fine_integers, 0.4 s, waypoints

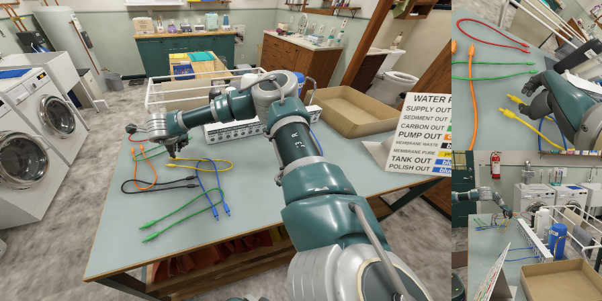R 643 -174 908, 4 5 -100, 77 -64 -1, 23, tips 15 27 124, 23 65 125, 6 65 125, -9 40 66, -21 39 59. Base. Head -36 43. Camera 121 -53 1380, 59 -43 -68, -59 -81 0
64257,-17358,90788,-28180,-13132,-857,2259,1514,2741,12395,2340,6493,12545,625,6506,12517,-949,4004,6564,-2093,3948,5919,0,0,0,-6271,7492

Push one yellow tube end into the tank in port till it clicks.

64988,-16595,87848,-28193,-13238,-923,1526,1517,3046,12346,2340,6202,12496,624,6211,12470,-954,3996,6535,-2068,3949,5921,7,12,3,-6260,7492
